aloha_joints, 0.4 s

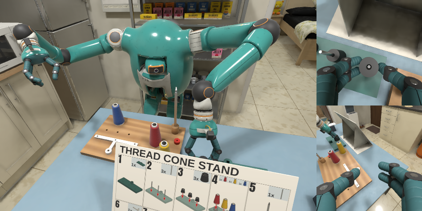R joints 56 70 4 100 103 -77 69, 555 -264 1127, 48 69 -53, 82 -57 0, 34, tips 0 -26 146, 12 25 147, -12 25 147. L joints 121 77 -114 103 -104 54 -14, 592 331 909, 43 14 -89, 29 -96 0, 29, tips 0 24 145, 12 -22 147, -12 -23 147. Torso joints 433. Base. Camera 962 313 1409, -75 -27 -60, -30 95 -4
[2.113, 1.350, -1.997, 1.806, -1.815, 0.937, -0.253, 0.23, 0.000, 0.024, 0.145, 0.012, -0.022, 0.147, -0.012, -0.023, 0.147, 0.983, 1.219, 0.061, 1.744, 1.789, -1.338, 1.205, 0.27, 0.000, -0.026, 0.146, 0.012, 0.025, 0.147, -0.012, 0.025, 0.147, 0.433, 0.000, 0.000, 0.000]

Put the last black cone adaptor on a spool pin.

[2.030, 1.292, -2.041, 1.783, -1.918, 0.845, -0.152, 0.12, 0.000, 0.015, 0.143, 0.012, -0.016, 0.145, -0.012, -0.015, 0.145, 0.983, 1.219, 0.061, 1.745, 1.789, -1.338, 1.205, 0.27, 0.000, -0.026, 0.146, 0.012, 0.025, 0.147, -0.012, 0.025, 0.147, 0.433, 0.000, 0.000, 0.000]
